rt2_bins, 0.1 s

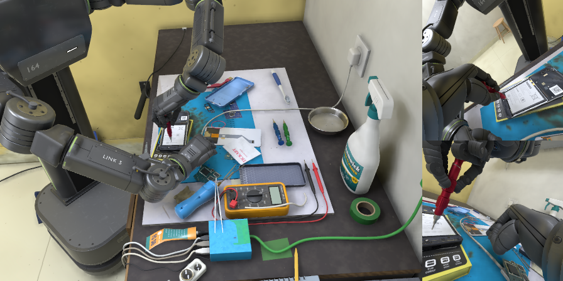R 554 129 38, -26 67 -69, 19 74 65, 0, tips 18 37 67, 15 38 104, 5 37 62, -8 33 56, -19 32 50. L 466 93 98, -6 0 -100, 67 74 -4, 3, tips 12 -32 104, 20 -44 105, 4 -50 105, -9 -36 47, -18 -35 43. Camera 1048 -332 707, -51 51 -69, 73 68 -5

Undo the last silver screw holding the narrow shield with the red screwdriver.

0 128 128 128 128 128 128 255 128 128 128 128 128 128 128 128 128 128 128 128 128 128 128 129 125 128 128 128 128 255 128 128 128 128 128 128 128 128 128 128 128 128 128 128 128
